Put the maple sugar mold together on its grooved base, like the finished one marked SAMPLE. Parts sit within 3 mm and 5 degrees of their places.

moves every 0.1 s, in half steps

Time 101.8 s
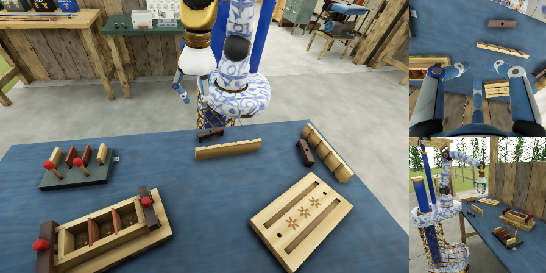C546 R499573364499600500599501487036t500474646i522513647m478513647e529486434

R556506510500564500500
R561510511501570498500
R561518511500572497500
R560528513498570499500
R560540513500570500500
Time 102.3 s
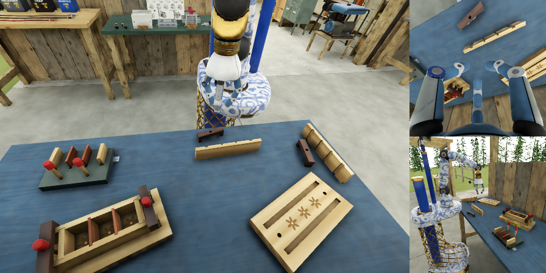C546 R516579367499600500570500428036t500474646i522513647m478513647e534485440

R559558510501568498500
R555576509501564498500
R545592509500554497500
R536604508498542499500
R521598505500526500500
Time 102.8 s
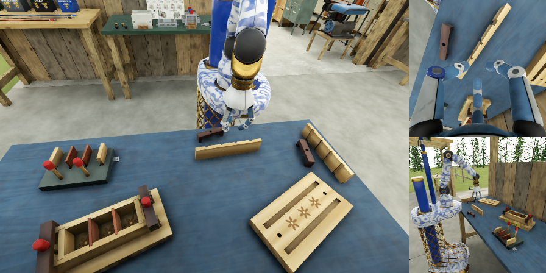C546 R529604369499600501526501403036t500474646i522513647m478513647e534487431

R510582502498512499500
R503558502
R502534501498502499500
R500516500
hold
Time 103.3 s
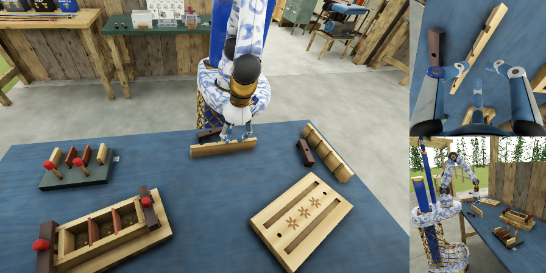C546 R530615369500600500522500402036t500474646i522513647m478513647e533490421

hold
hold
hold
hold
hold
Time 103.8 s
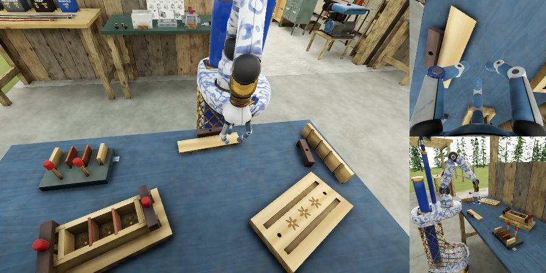C546 R530615369500600500522500402036t500474646i522513647m478513647e533490421

hold
hold
hold
R492496497t500495500i505503500m495503500
R483492496t500494500i506504500m494504500
R471494492
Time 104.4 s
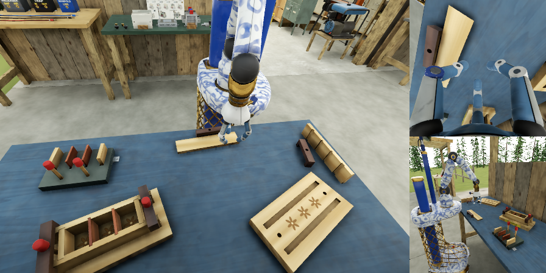C546 R528614369500600500522500402043t500470646i526515647m474515647e532490422

R465498490t500497500
R471498489
R479498492
hold
hold
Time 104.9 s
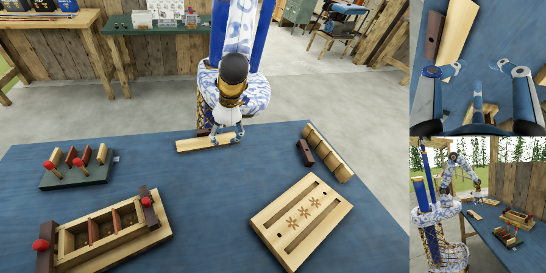C546 R521614367500600500522500402049t500467646i528517647m472517647e530491420

R500500500
hold
R500500500500498500500
B493503500
B481509500
B472513500
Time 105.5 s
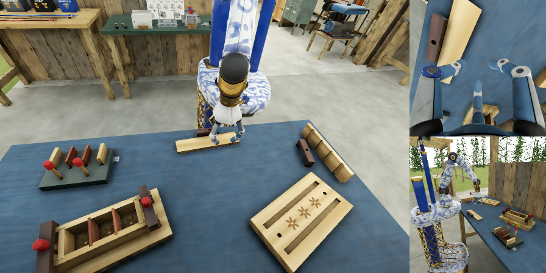C546 R522614371500600500523500403049t500467646i528517647m472517647e531491425

B470513500
R498500499 B474510500
B485506500
B494506500
B495510500
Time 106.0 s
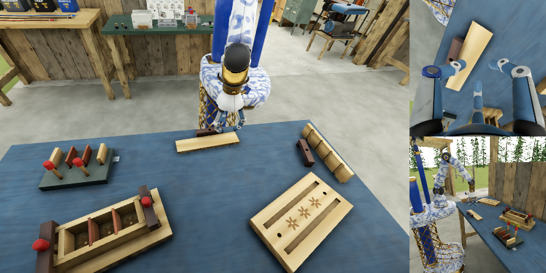C546 R525614383500600500523500403049t500467646i528517647m472517647e535491436

B493515500
B494515500
B497508500
hold
hold
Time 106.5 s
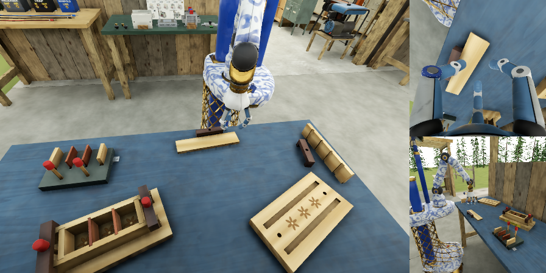C546 R530614386500600500523500403049t500467646i528517647m472517647e539491439

hold
hold
hold
R487500505
R470500511
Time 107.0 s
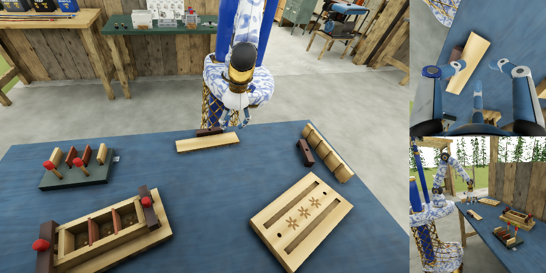C546 R529614386500600500523500403049t500467646i528517647m472517647e539491440

R449504518500498500500
R434510524500496500500
R434524524
R443536521
R465536512
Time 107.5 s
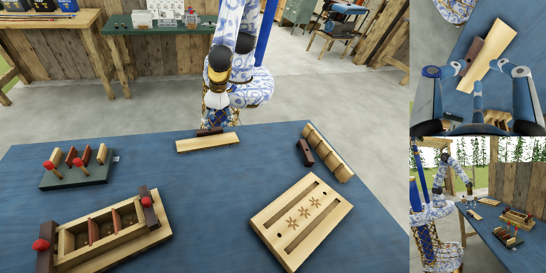C546 R514619392501600500525500403049t500467646i528517647m472517647e532492438

R487528505
R496516502500498503500
hold
R502500501500500500500
hold
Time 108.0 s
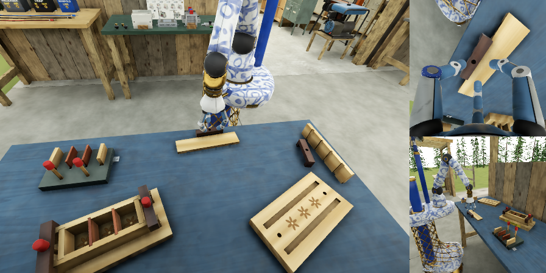C546 R512623393500600500525500403049t500467646i528517647m472517647e530494435

hold
hold
R499508502
R499518504
R499530504
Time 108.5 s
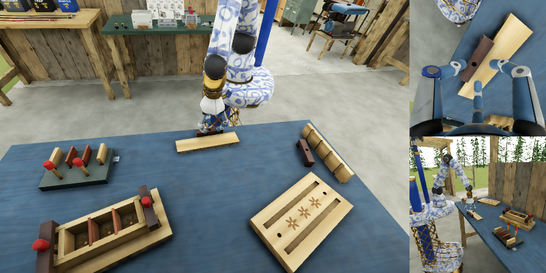C546 R512626393500600500525500403049t500467646i528517647m472517647e530495434

R499536504
R498530503
R499520502t500502500i497498500m503498500
R502512501t500508500i492495500m508495500
R501506498t500511500i489493500m511493500
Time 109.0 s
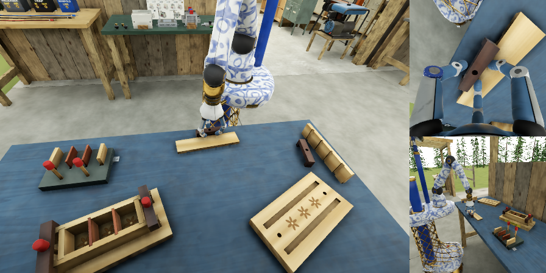C546 R512632394500600500525500403040t500472646i524514647m476514647e527498429

Rt500511500i493496500m507496500
Rt500503499i495497498m505497498
Rt500505497i493495496m507495496
Rt500507496i491493494m509493494
Rt500508496i493494496m507494496
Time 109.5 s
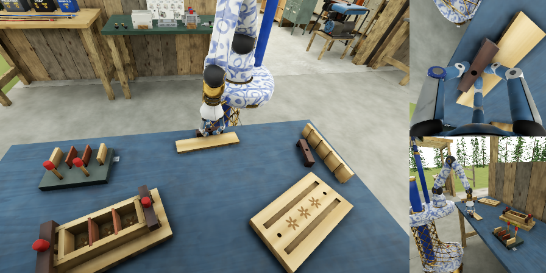C546 R512633394500600500525500403025t500475646i515511644m485511644e527498429

Rt500510497i494494497m506494497
R500498500i497495499m504495499
R500486500m503494499
R500472497
R504458481i497494498
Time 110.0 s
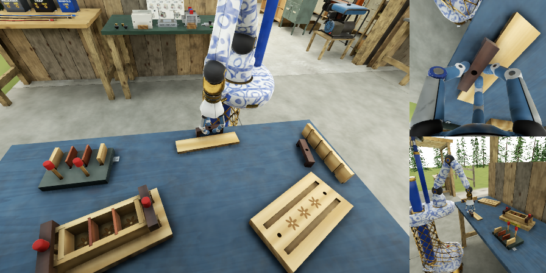C546 R512628393500600500525500403024t500475647i514511645m486511645e528497431

R509452460
R516458433i495494497m505494497
R520470406
R523484391502500501500
R524494385
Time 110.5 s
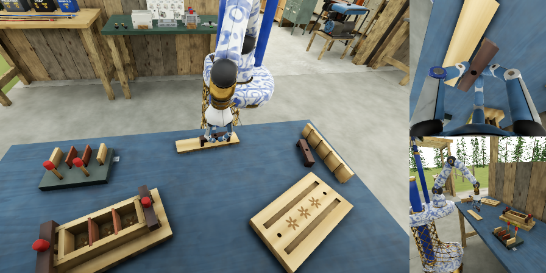C546 R516620370499600501525502403021t500475647i512510644m488510644e532499426

R524498385500500500500
R522502388500500500500
R520512399
R516522418
R511530446
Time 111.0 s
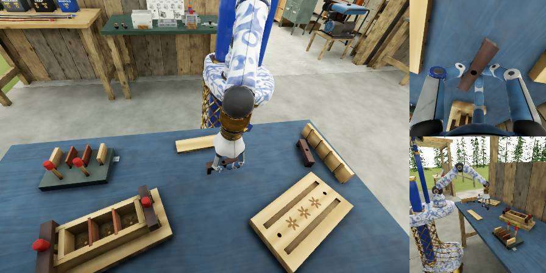C546 R522623343499600503525503403021t500475647i512510644m488510644e534514408

R504536473
R502534490
R501526498
R499514502500500500500
hold
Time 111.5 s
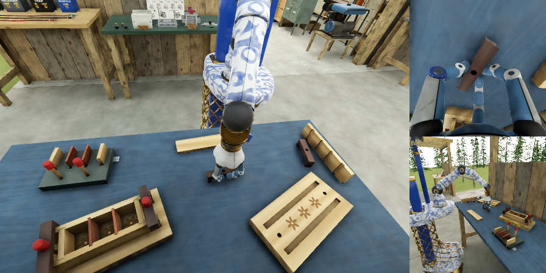C546 R522630341499600503525503403021t500475647i512510644m488510644e534520404

hold
hold
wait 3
R501506498502500501500
R501512498505500503500
R501514498504500505500i498494498m502494498
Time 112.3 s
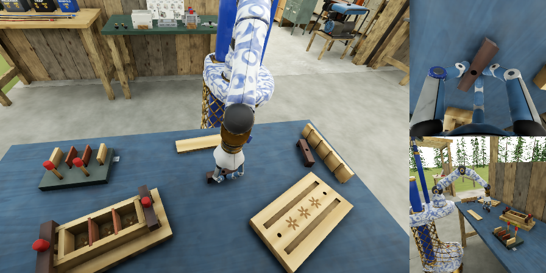C546 R522631340498600504525504403021t500475647i512510644m488510644e535521403

R500512500502500504500
R500506500502500501500
hold
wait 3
R500502500t500505498i499497499m501497499
Rt500499500i499500500m501500500
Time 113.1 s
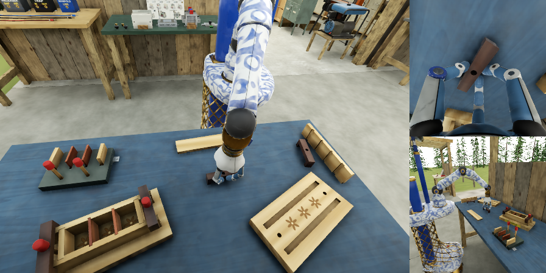C546 R522633340497600505525506403022t500474647i512510644m488510644e535523402

R500502500i501500500m499500500
Rt500499500i502501500m498501500
Rt500498500i503501500m497501500
Rt500497500i504501500m496501500
Rt500496499i504502500m496502500
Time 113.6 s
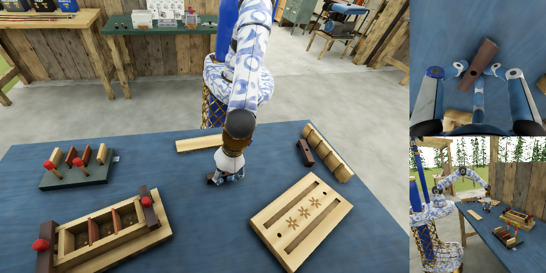C546 R522633340497600505525506403028t500471647i515512644m485512644e535523401

Rt500498500i504502501m496502501
R500498500t500501500i507502502m493502502
R500488500t500498500i510503502m490503502
R499474502i509503502m491503502
R498458506i507502501m493502501
